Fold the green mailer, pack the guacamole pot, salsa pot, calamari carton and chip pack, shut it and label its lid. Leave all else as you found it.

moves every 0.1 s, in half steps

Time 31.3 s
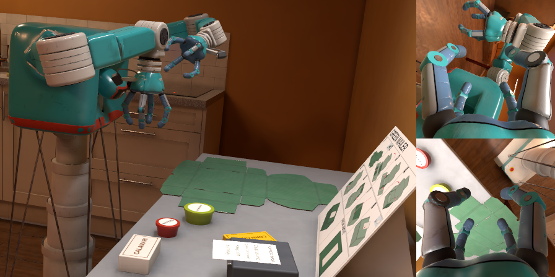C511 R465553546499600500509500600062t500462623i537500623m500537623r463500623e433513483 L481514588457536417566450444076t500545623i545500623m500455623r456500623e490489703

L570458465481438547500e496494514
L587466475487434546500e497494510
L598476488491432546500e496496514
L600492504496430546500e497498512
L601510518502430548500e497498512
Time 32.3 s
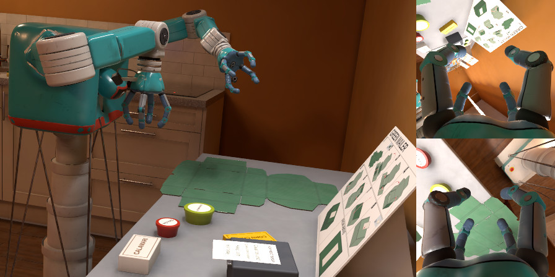C511 R465553546499600500509500600062t500462623i537500623m500537623r463500623e433513483 L529525600546547425577522560076t500545623i545500623m500455623r456500623e487486709

L514582583532450547500e497496510
L495576583535456547500e497496510
L480570584536462545500
L466562580535468542500
L457552577534472541500
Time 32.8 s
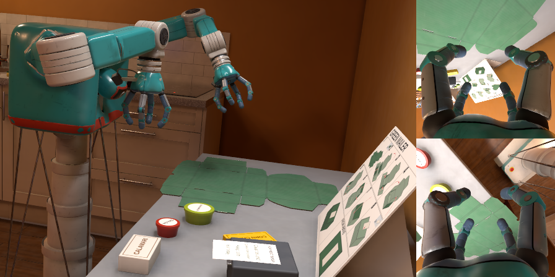C511 R465553546499600500509500600062t500462623i537500623m500537623r463500623e433513483 L525547624539585464538521590076t500545623i545500623m500455623r456500623e486484711

L452540569530476539500
L448532564529480538500
L450522556526486534500
L452514548522490529500
L457510542520490526500
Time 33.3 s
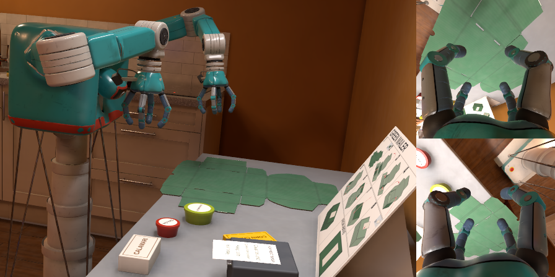C511 R465553546499600500509500600062t500462623i537500623m500537623r463500623e433513483 L511555641512599490518507598076t500545623i545500623m500455623r456500623e486484713

L462506533517492522500
L470500524513496517500
L478498517509498512500
L487498511505498508500
L492498505
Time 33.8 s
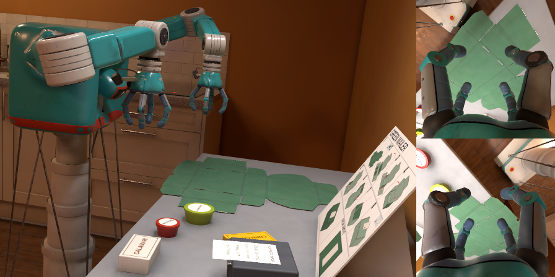C511 R465553546499600500509500600062t500462623i537500623m500537623r463500623e433513483 L505555646500600500514500599076t500545623i545500623m500455623r456500623e486484713

hold
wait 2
R498498503
R496498507503496502500
R492498516510492506500e500496500
R489498526515490509500e503498502
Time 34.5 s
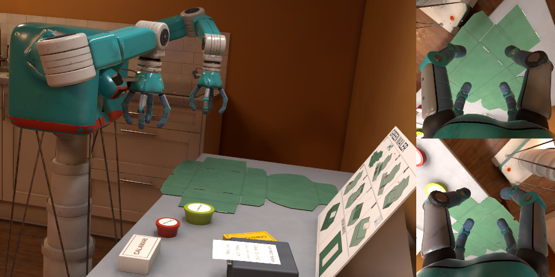C511 R464553548497600504506496600062t500462623i537500623m500537623r463500623e433513483 L505555646500600500514500599076t500545623i545500623m500455623r456500623e486484713

R486498536520488510500e505500503
R482496545525486513500e504498500
R480490553533482515500e507498504
R479486562539480516500e508498502
R479478567544482517500e508498502
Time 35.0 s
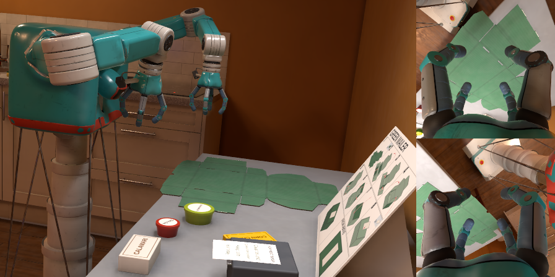C511 R459552562481594529494470595062t500462623i537500623m500537623r463500623e435513484 L505556646500600500514500599076t500545623i545500623m500455623r456500623e486484713

R480468572550484518500e508496502
R484458577554488518500e511498504
R492446579558492516500e513498505
R504436579562500514500e513496505
R518428576565508513500e511498504
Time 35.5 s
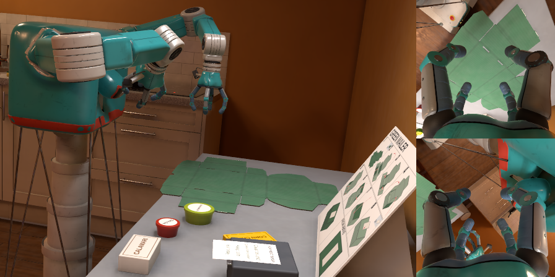C511 R456538584464563569495425566062t500462623i537500623m500538623r463500623e438512485 L505556646500600500514500599076t500545623i545500623m500455623r456500623e486484713

R535424570564516510500e513498505
R555422561560524508500e515494506
R574424551554534507500e515492509 Le499498497
R592432541549542504500e517492510 Le499500497
R605444530540548503500e519492511 Le499500502
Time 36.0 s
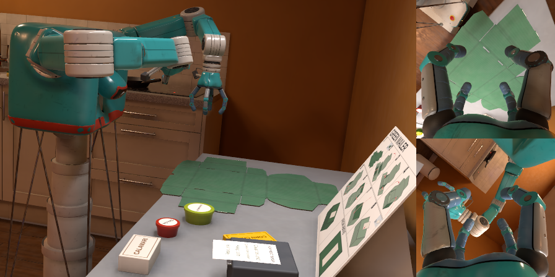C511 R474517601484515598511402517062t500462623i537500623m500538623r463500623e443510488 L505556646500600500514500599076t500545623i545500623m500455623r456500623e485483713

R615460522530554501500e521488515 Le500500500
R616478513516556500500e521486515
R614496505503556499500e524484519
R608516499489554498500e525482520
R593532497477550500500e526476523
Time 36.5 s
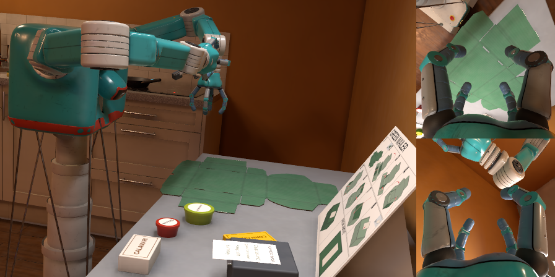C511 R508514604535505593514401500062t500462623i537500623m500538623r463500623e450505493 L505556646500600500514500599076t500545623i545500623m500455623r456500623e485484713

R576544494466542503500e527474525
R557558490456534507500e528474531
R542572488445526509500e529470534
R521572485442516512500e524468530
R504570477438510514500e521466531
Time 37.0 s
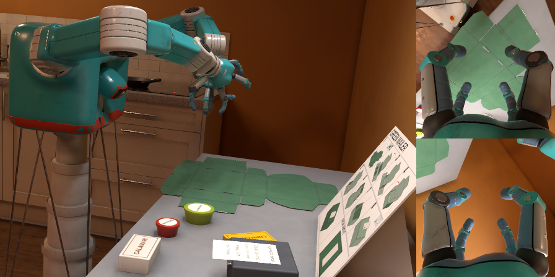C511 R523533601557544569524410537062t500462623i537500623m500538623r463500623e457497501 L505556646500600500514500599076t500545623i545500623m500455623r456500623e485483713

R488568474438502519500e520466533
R474562473441494521500e517466531
R465554470444488523500e513468529
R457544467447484527500e512468531
R451536469451482527500e510470529
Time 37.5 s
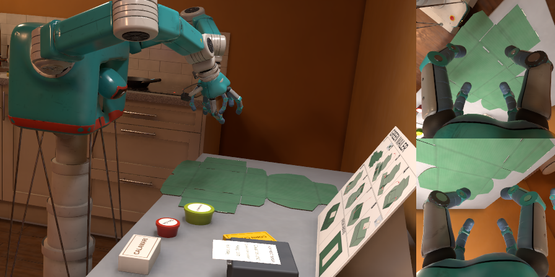C511 R516551591541584536533450580062t500462623i537500623m500538623r463500623e461488509 L505556646500600500514500599076t500545623i545500623m500455623r456500623e485483713

R448526469458480528500e510474527
R449516472463480527500e507476523
R452510476468480525500e506478522
R455504478474480524500e504480521
R460500481479482523500e502482515
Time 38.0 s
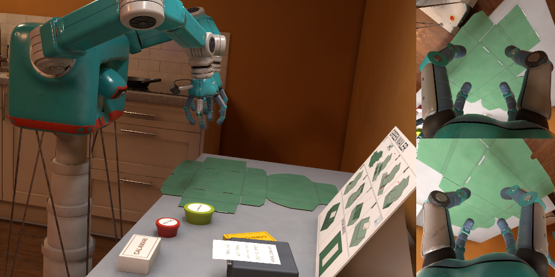C511 R502556583513599510522487597062t500462623i537500623m500538623r463500623e462482515 L505556646500600500514500599076t500545623i545500623m500455623r456500623e485483713

R467496485484486519500e502486513
R473496486487490513500e501490510
R482496491491494511500e500492507
R489496496496496507500
R494496499
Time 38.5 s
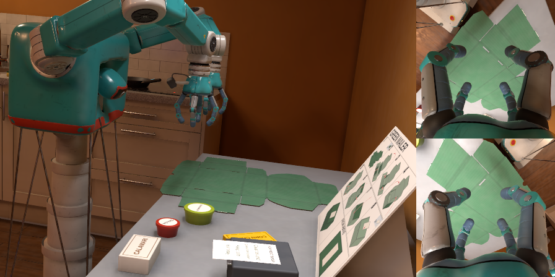C511 R496556579500600500514500599062t500462623i537500623m500538623r463500623e463479518 L505556646500600500514500599076t500545623i545500623m500455623r456500623e485483713

hold
hold
R475536541495500476500t500502500i498500500m500498500r502500500 L529530471500530500500
R451576578490500454500t500505499i493500499m500493499r506500499 L559562444500558500500
R446586587492500451500t500502500i498500500m500498500r502500500 L565574438500564500500
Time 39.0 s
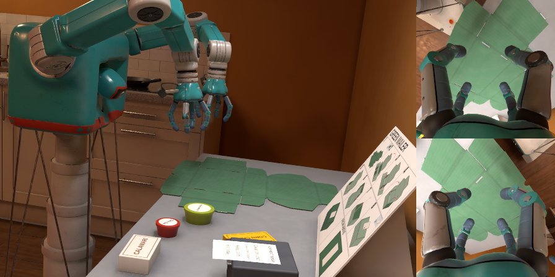C511 R490564587517598496514502599059t500464623i536500623m500536623r464500623e467478526 L511562640500600500535500594076t500545623i545500623m500455623r456500623e489490706

R451578578494500455500 L560568443498560499500
R456576567496500460500i502500500m500502500 L552564447498554499500
R465572554498502464500 L546562455498546499500
R476568537499502471500 L538560464499538497500
R484564523497500477500 L526558471499528497500e501544452
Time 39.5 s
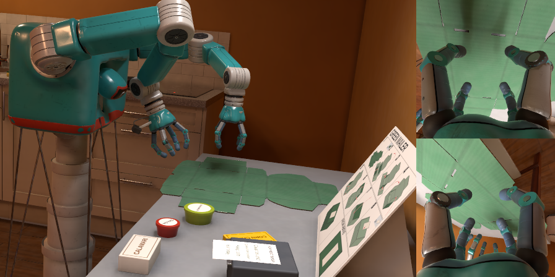C511 R481585604551586492514501599058t500465623i535500623m500535623r465500623e478492558 L526581627500600500575500567076t500545623i545500623m500455623r456500623e494508688

R492558509499500483500 L516554481498518499500
R496556502498500487500 L507552492500508500500
R500552500499500490500 L502550497
R503544499500500493500 L498546499
R500526500 L497544501
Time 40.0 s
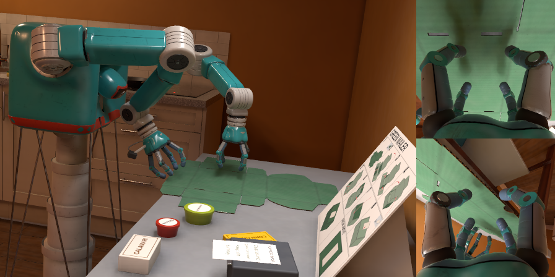C511 R481601605561579491514500599058t500465623i536500623m500536623r465500623e480508568 L528596624500600500580500560076t500545623i545500623m500455623r456500623e493518682

R498506499 L497538501498502499500
L499524502
hold
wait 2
L497502501r498500500
L497508501
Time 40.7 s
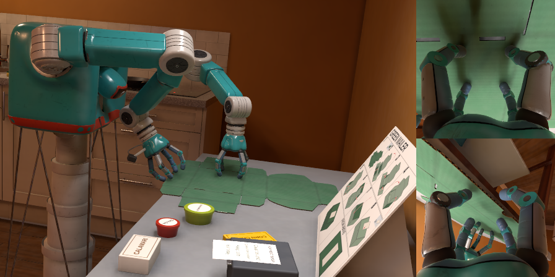C511 R481602605561579491514500599058t500465623i536500623m500536623r465500623e480509568 L529602624500600499580500559076t500545623i545500623m500455623r456500623e493522682

L497514501
L497518501r498500501
L497524501
L497526501r497500501
L497528501i499500501
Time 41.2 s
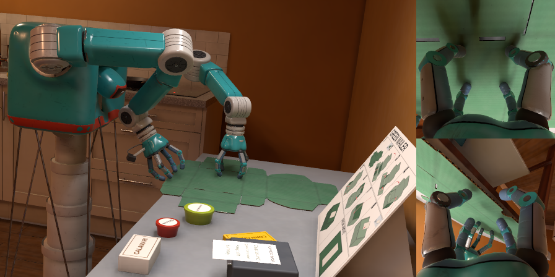C511 R480602605561579491514500599058t500465623i536500623m500536623r465500623e480509568 L529602624501600499580500559076t500545623i545500622m500455622r456500622e492523682

Lm500500501
hold
Li499500502r496500502
hold
R507498500 Lm500500502
R515496498500502500500 L497530501
R521494496 Lr495500502
R524496495
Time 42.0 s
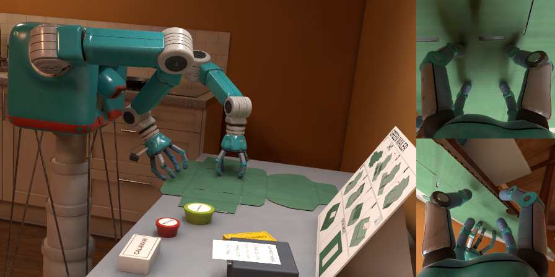C511 R483601604561578490515500599058t500465623i536500623m500536623r465500623e480508567 L529602624500600499580501559076t500545623i545500623m500455623r457500623e492523681

R524496495 Li498500502r494500502
R521494496 Lr494500501
R517488499501500503500 Lr493500501
R514478499501500505500i497500500e498470492
R515468498502500508500e498458480
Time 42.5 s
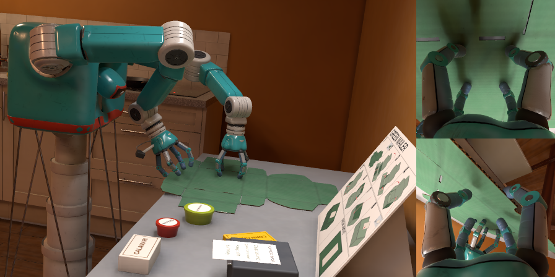C511 R487598604559580491515500599058t500465623i541500624m500536623r465500623e480504564 L529602624500600499580501559076t500545623i545500623m500455623r457500623e492523681

R518462497502500513500i494500500 Lr492500501
R525458497501500514500i492500499 Li498500501
R533456496501500514500i489500498
R541458494503500511500i487500498 Li497500501r491500501
R548462494i486500498 Lm500499500
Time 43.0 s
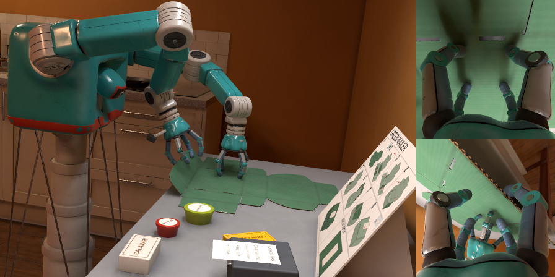C511 R494588603549587492515500599058t500465623i542500624m500536623r465500623e478493555 L529602624500600499580501560076t500545623i545500623m500455623r457500623e492523681

R552470491i485500497
R556480492i484500497 Lr490500501
R556490492i485500497e497492489 L497532501503500499500i497500501
R553500490i485500497e500500493
R549506492e502508497 Lr489500501
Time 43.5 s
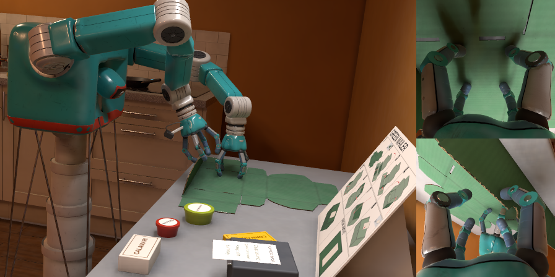C511 R507585601549587492515500599058t500465623i536500623m500536623r465500623e477490551 L529602624501600499580500560076t500545623i545500623m500455623r457500623e492523681

R545512492i487500497
R536516494
R529516494 Lr488500501
R521514496i494500499 Li496500501
Ri496500499
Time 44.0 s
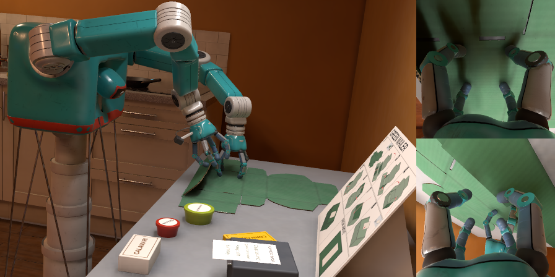C511 R513588600549587492515500599058t500465623i530500622m500536623r465500623e478493551 L529602624501600499580500560076t500545623i545500623m500455623r457500623e492523681

Ri497500500
Lr487500501
Ri499500500
R496494500t500492500i508500501m500508500r492500500
R477480503t500491500i512500501m500509500r490500500 Lr486500501
R459472506t500492500i514500501
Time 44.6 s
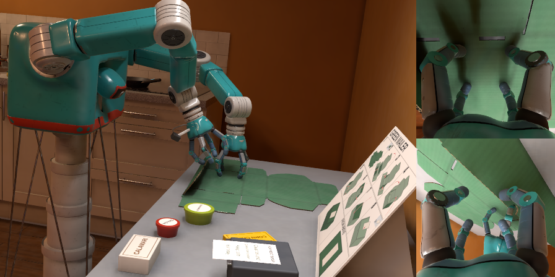C511 R509585601550587492515500599071t500458623i538500623m500542623r458500623e478491550 L529602624501600499580500560076t500545623i545500623m500455623r457500623e492523681

R448472506i513500501
R452468506i509500500e491468504 Lr485500501
R464460506i506500500e487462506 Li495500501
R472464493502506504500i501500500
R478484466507518511500i498500500 Lm500499501r484500501
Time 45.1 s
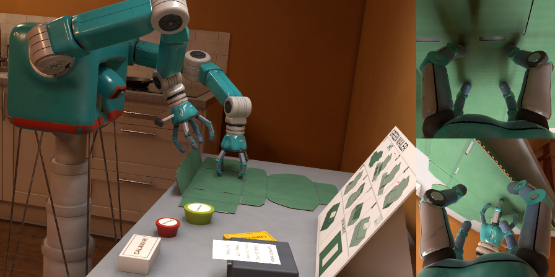C511 R497576600548587492519499598075t500456623i549500623m500544623r455500623e475483550 L529602624501600499580500560076t500545623i545500623m500455623r457500623e492523681

R477498433514534523500i496500500
R474504399522554537500
R473506377528566542500e456506359
R476508369530568543500e438510358 Lr483500501
R480510385524560538500
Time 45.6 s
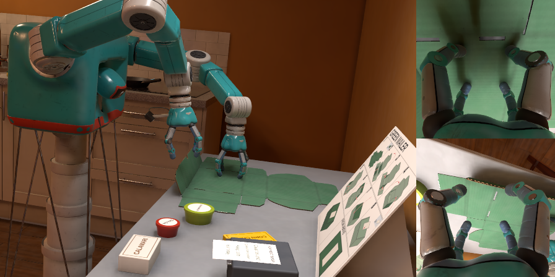C511 R489578570511599498569494572076t500456623i545500623m500544623r455500623e465483518 L529602624501600499580500560076t500545623i545500623m500455623r457500623e492523681

R485514416518544529500
R495524450510524518500
R503540479505510508500 Lr482500500
R508560498
R511580504 Lm500499501
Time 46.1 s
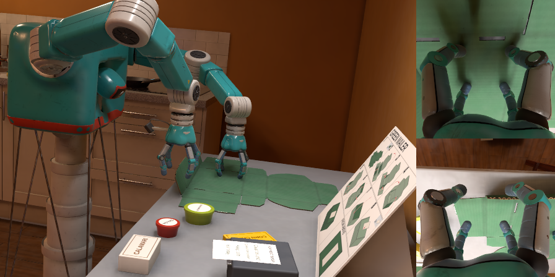C511 R487589562500600504580498559076t500456623i545500623m500544623r455500623e460491507 L529602624501600499580500560076t500545623i545500623m500455623r456500623e492523681

R510568503 Li494500501r482500500
R506532501e513516510
hold
L497530501
R503500499 Lr483500500
hold
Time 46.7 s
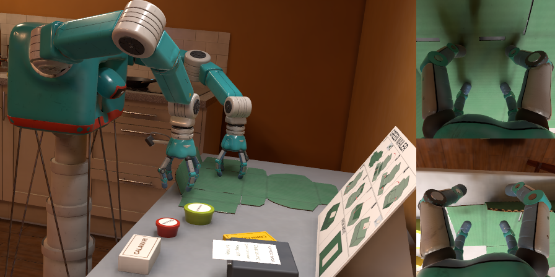C511 R488596562500600503580498560076t500456623i545500623m500544623r455500623e464497509 L529602624501600499580500560076t500545623i545500623m500455623r455500623e492523681

hold
R505502499
R508502498 Lr484500500
hold
Lr485500500
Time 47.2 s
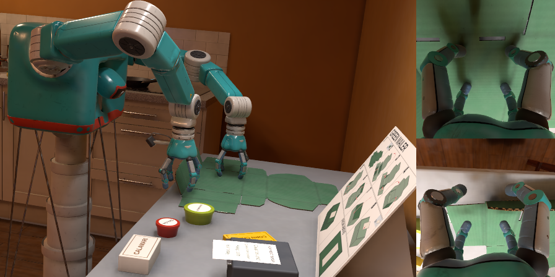C511 R489596562500600503580498560076t500456623i545500623m500544623r455500623e464497510 L529602624501600499580500560076t500545623i545500623m500455623r454500623e492523681

hold
hold
R518504490 Lr486500500
R538508479
R554506479
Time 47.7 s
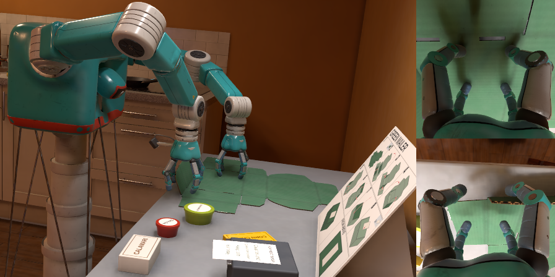C511 R492597560500600503580498560076t500456623i545500623m500544623r455500623e464498509 L529602624501600499580500560076t500545623i545500623m500455623r453500623e492523681

R563502489 Lr487500500
R567500505
R566500518 Lr488500501
R557500537e531510546
R547500549e533508554 Li493500501r489500501
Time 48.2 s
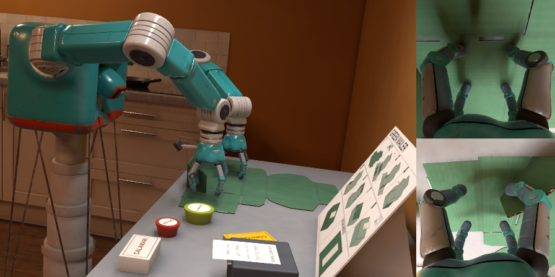C511 R509597563500600504580498560076t500456623i545500623m500544623r455500623e470502516 L529602624501600499580500560076t500545623i545500623m500455623r453500623e492523681

R533500557i499500500e527510549
R517500561i499500500
R502500559 Li493500500r490500500
R490500552
R481500544 Lr491500501
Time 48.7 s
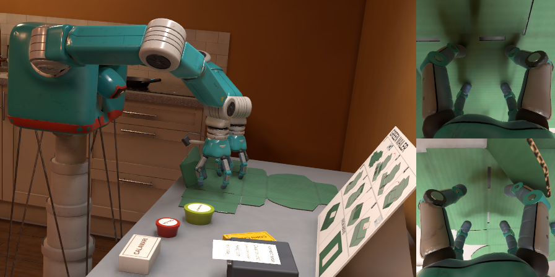C511 R511597579500600503580498560076t500456623i543500623m500544623r455500623e475504528 L529602624501600499580500560076t500545623i545500623m500455623r453500623e492523681

R475500538i501500500 Lr491500501
R474500529 Lr492500501
R477500519
R488500509i502500500
Lr493500501
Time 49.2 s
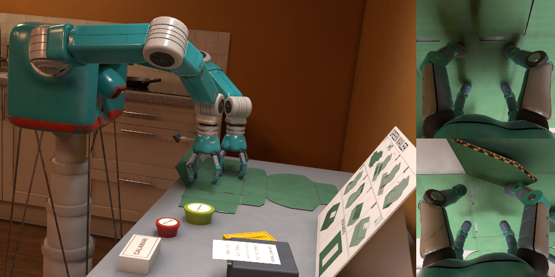C511 R505597586501600503580498560076t500456623i543500623m500544623r455500623e476503531 L529602624500600499580500560076t500545623i545500623m500455623r453500623e492523681

Lm500500501
Lr494500501
R504500498t500503500i498500500m500497500r503500500
R521498485t500511500i489500500m500489500r511500500
R542496465t500512500i488500500m500488500r512500500 Lr495500501
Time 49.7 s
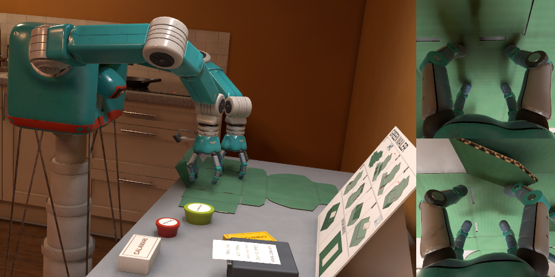C511 R507597585501600503580498560070t500459623i542500623m500542623r458500623e476503531 L529602624500600499580500560076t500545623i545500623m500455623r453500623e492523681

R541490447t500512500i488500500m500488500r512500500e491498476
R530480439t500503499i497500499m500497499r503500499e484486465 Li492500501r496500501
R516466442t500512496i483500495m500483495r517500495e480476463
R504456451t500523490i469500485m500469485r531500486e478470463
R497442466t500502501i498500501m500497501r503500501 Lr497500502
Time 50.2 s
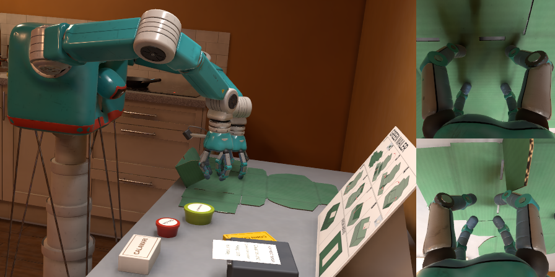C511 R513590570501600504580497560030t500478620i520500619m500521619r479500619e472499521 L529602624500600499580500560076t500545623i545500623m500455623r453500623e493523681

R495434476t500503500i495500500m500495500r505500500
R501450479503496499500t500488505i516500507m500515507r485500507
R509478477507488497500 Lr498500502
R526500469517472491500t500494502i509500503m500509503 Lr498500501
R540510464529454487500r496500501
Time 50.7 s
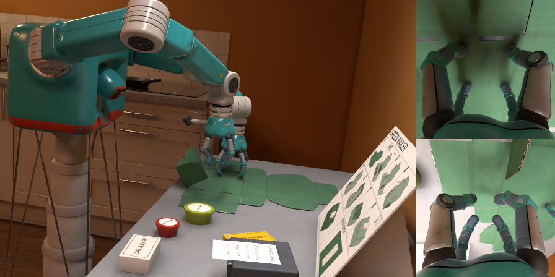C511 R514580564503599511573490568040t500473623i526500623m500526622r474500623e466495512 L529602624501600499580500560076t500545623i545500623m500455623r453500623e493523682

R553518462534444483500 Lr499500501
R562522467535440481500
R570530477532442477500
R576540485530444474500 Lr500500501
R560546494521458477500e519570527
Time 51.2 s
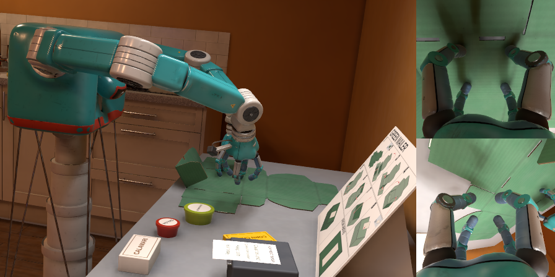C511 R531587557506590544525456586042t500472623i528500623m500528623r472500623e464516507 L529602624501600499580500560076t500545623i545500623m500455623r453500623e493523682

R532548501511478486500
R514546504502492492500 Li491500500r501500501
R507546504
R505528503
R503510499 Lr502500501
